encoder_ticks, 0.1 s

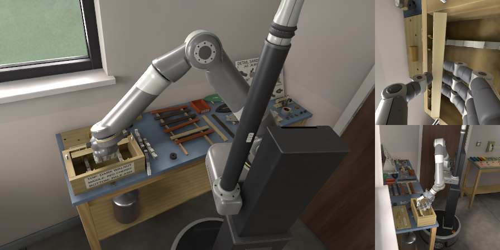R joints -68 39 23 104 -90 56 -75, 251 608 112, 55 24 -80, -74 -30 -60, 18, tips 0 -22 175, 30 19 178, 0 19 178, -30 19 178. Torso joints 820. Base. Camera -500 416 866, 75 -17 -63, -13 -99 11
1274,2492,2309,3231,1027,2685,1195,18,0,-22,175,30,19,178,0,19,178,-30,19,178,820,0,0,2048

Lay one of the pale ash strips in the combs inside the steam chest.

1251,2527,2282,3237,967,2672,1266,3,0,-15,174,30,14,176,0,15,177,-30,15,176,820,0,0,2048
